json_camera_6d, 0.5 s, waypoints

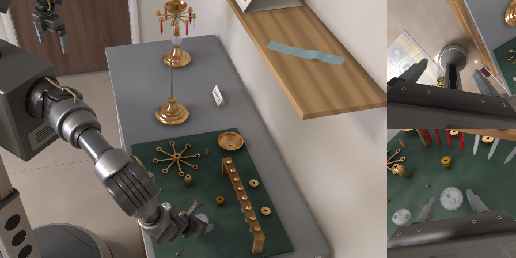R 22 304 1553, 41 12 90, 81 40 -42, 70. L -514 -311 1732, -1 74 68, 82 39 -41, 110. Base. Camera 1312, 1 -74 -68
{"right": {"position": [0.022, 0.304, 1.553], "rotation": [0.418, -0.906, -0.064, 0.812, 0.404, -0.422], "gripper": 0.070}, "left": {"position": [-0.514, -0.311, 1.732], "rotation": [0.568, -0.551, 0.612, 0.823, 0.391, -0.412], "gripper": 0.110}, "base": [0.000, 0.000, 0.000]}

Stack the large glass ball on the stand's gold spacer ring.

{"right": {"position": [0.024, 0.304, 1.557], "rotation": [0.418, -0.906, -0.063, 0.811, 0.404, -0.423], "gripper": 0.031}, "left": {"position": [-0.514, -0.311, 1.732], "rotation": [0.568, -0.550, 0.612, 0.823, 0.391, -0.411], "gripper": 0.110}, "base": [0.000, 0.000, 0.001]}
